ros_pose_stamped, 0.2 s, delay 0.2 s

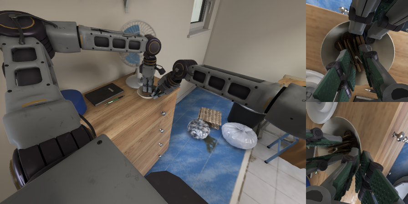R 481 396 81, -2 60 -80, 3 -80 -60, 6. L 481 462 93, -3 8 -100, -85 -52 -1, 19. Camera 88 62 455, 56 52 -64, 68 -74 0
right_pose: {position: {x: 0.4814, y: 0.3957, z: 0.0812}, orientation: {x: -0.949, y: -0.015, z: 0.004, w: 0.315}}
right_gripper: {position: 0.0063}
left_pose: {position: {x: 0.4811, y: 0.4619, z: 0.0925}, orientation: {x: -0.873, y: 0.487, z: 0.033, w: 0.027}}
left_gripper: {position: 0.0195}

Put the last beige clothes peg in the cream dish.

right_pose: {position: {x: 0.4821, y: 0.3956, z: 0.0812}, orientation: {x: -0.949, y: -0.015, z: 0.004, w: 0.316}}
right_gripper: {position: 0.0000}
left_pose: {position: {x: 0.4679, y: 0.4684, z: 0.1292}, orientation: {x: -0.873, y: 0.487, z: 0.033, w: 0.027}}
